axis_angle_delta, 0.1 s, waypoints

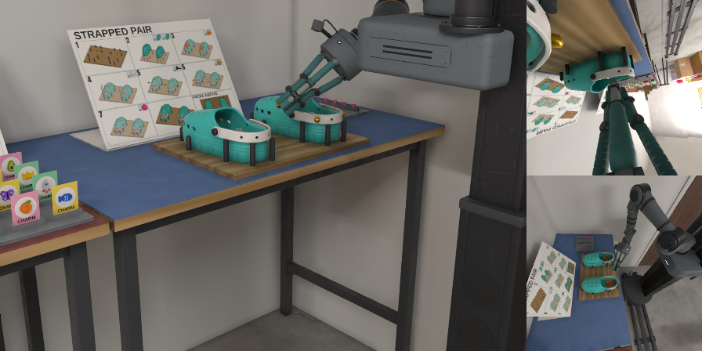R 453 39 125, 38 69 -62, -88 6 -47, 17. Base. Camera -588 1031 449, 71 -63 -32, -66 -75 0

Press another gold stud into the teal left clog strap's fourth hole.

position: -0.6 0.7 -2.4; rotation: 0.58 0.77 -0.24 3.9; gripper: 1.1
base: 0.0 0.1 0.0
